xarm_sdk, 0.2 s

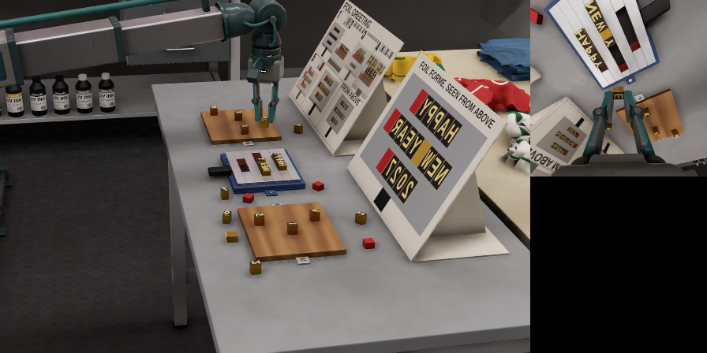R 885 78 107, 0 1 -100, -89 45 0, 17. Base. Camera 482 -1742 808, 20 89 -42, 98 -21 2
arm.set_servo_cartesian([884.5, 77.6, 107.3, -180.0, 0.4, -116.7])
arm.set_gripper_position(151)
base.move(0.0, 0.0, 0.0)

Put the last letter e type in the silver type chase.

arm.set_servo_cartesian([863.4, 33.6, 87.3, -179.9, 0.0, -94.7])
arm.set_gripper_position(64)
base.move(0.0, 0.1, 0.0)
